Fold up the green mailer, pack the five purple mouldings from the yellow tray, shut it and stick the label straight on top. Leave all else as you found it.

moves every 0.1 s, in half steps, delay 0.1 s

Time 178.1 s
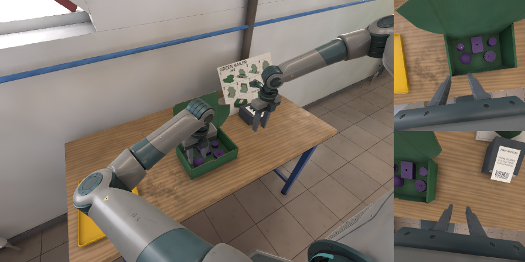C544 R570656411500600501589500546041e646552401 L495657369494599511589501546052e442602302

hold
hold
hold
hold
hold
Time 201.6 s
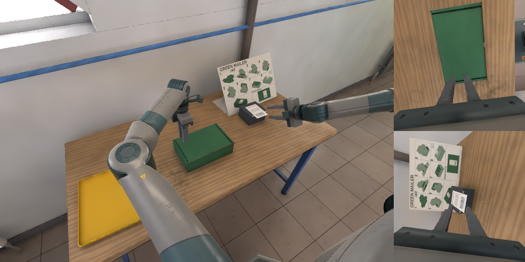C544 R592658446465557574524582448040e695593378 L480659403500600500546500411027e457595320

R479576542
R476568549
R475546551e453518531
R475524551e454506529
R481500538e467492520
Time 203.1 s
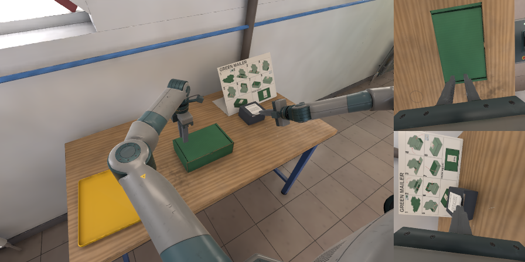C544 R586669459466557575524582449000e684597385 L480660403500600500546500411027e457595320

hold
hold
R498490498
R495476505
R492456512
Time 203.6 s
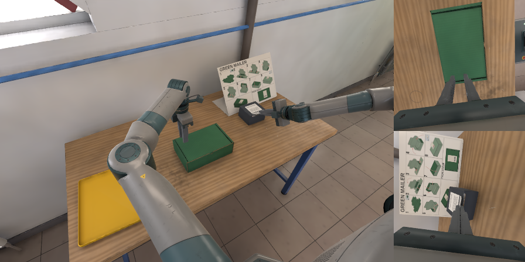C544 R586668460466557575524582449000e684597385 L480660403500600500546500411027e457595320

R489440518
R489430516
R490424510e490460502
R481414487e494452499
R468412461
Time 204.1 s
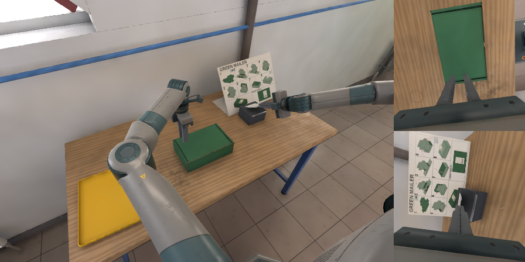C544 R585657463466557575524582448000e684592385 L480660403500600500546500411027e457595320

R439432436
R413458423500498500500
R391484416e412480541
R382494414
R380496412500498500500
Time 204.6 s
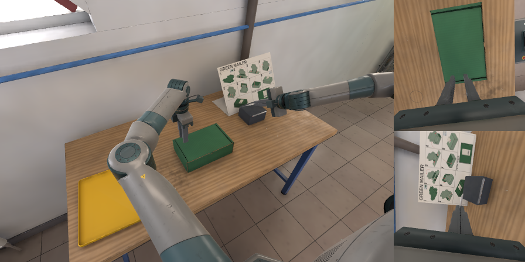C544 R571647451465557574525582448000e677585388 L480660403500600500546500411027e457595320

R380496410e373488542
R380496410500498500500e371488538
R378496411e362488534
R378496411500498500500e356490526
R378496411
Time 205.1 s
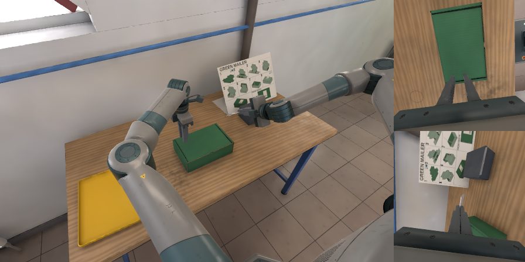C544 R547647434464557574525582448000e654582396 L480659403500600500546500411027e457595320

R380496410500496500500
R380498412e350498503
R380496412
R380500414
R389514427500498500500
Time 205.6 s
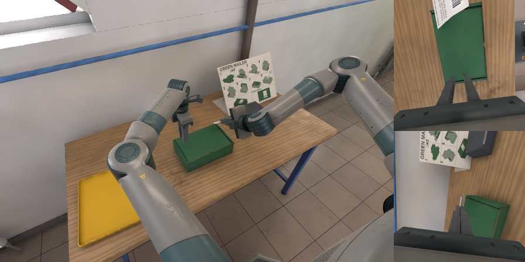C544 R523646417463557573526582449000e625580398 L480660403500600500546500411027e457595320

R402530445
R433528468
R465518484
hold
hold
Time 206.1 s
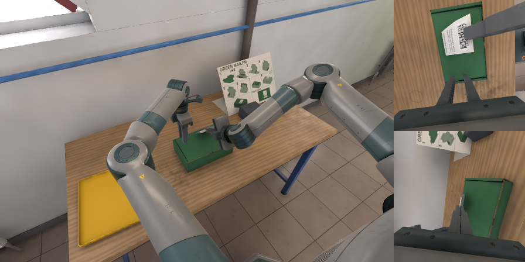C544 R508651408463558573527582449000e605584396 L480660403500600500546500411027e457595320

hold
hold
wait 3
R504498499
hold
hold
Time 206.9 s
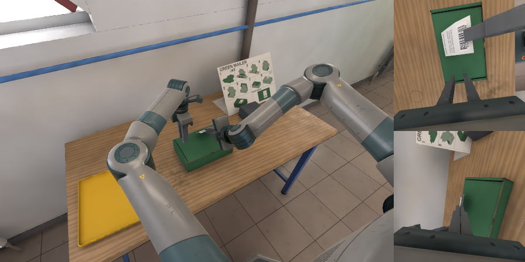C544 R508651408463557573527582449000e604585396 L480660403500600500546500411027e457595320

hold
hold
R500508500e498504500 L511500502
R500518500e496510501 L520502507
R502524500 L527504511
R505524495 L529506513
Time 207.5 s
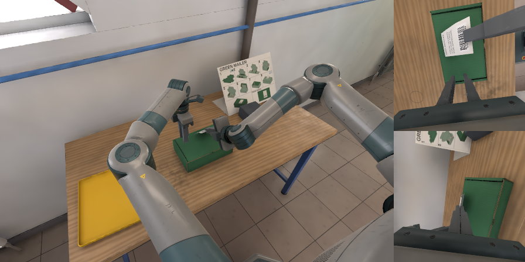C544 R508652409463557573526582449000e604585396 L481660403500600500546500411027e457595321

R508528486 L531506513
R510534478 L531506513
R513542473 L529506513500500500500
R513546473 L531506515
R514546477 L544508520
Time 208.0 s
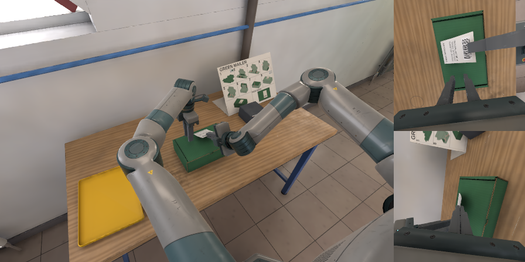C544 R509658406463557573526582449000e603589396 L486661406500600500546500411027e462596324

R512544479 L560510528
R508532486 L573512533
R506524489 L578514535
L569524530
L555536524e559520532
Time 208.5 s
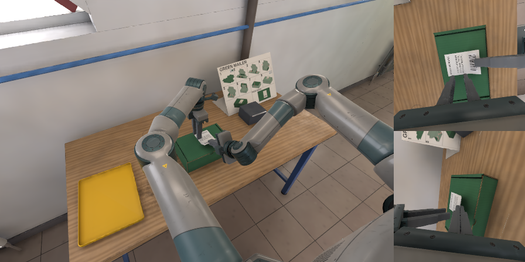C544 R511666403463557573526582449000e602595396 L497664412500600500546500411027e471598330

L535538514e540518521
L518532507
L506526501
L502520498
R500498498 L501516496
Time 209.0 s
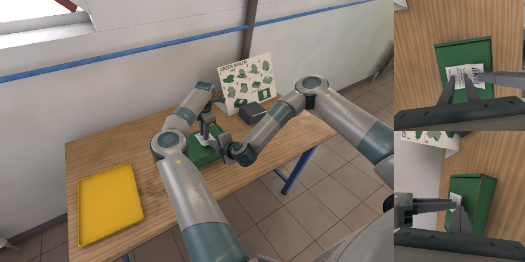C544 R511667403463557573526582449000e602596396 L504670416500600500546500411027e478600334

hold
hold
R498490502500500500518
R497484505
R497482505
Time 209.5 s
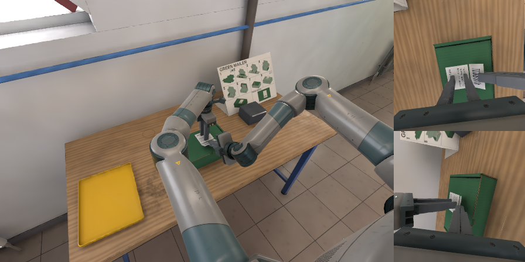C544 R511667403463558573527582449007e602596396 L504670415499600501546501411027e478601334

R500488498
R509490482e500490500
R518490466e493492497
R522478455
R530466456 L500512498
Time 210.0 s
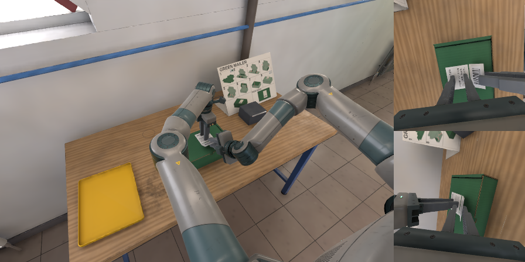C544 R512665401463558573526582449018e602594396 L505670415499600501546501411027e478601334

R554456484 L500502498
R584456517 L501492496
R608456547e630462519 L509488480
R620456557e651460515 L518486464498500500509
R623454559e658460506 L517494462
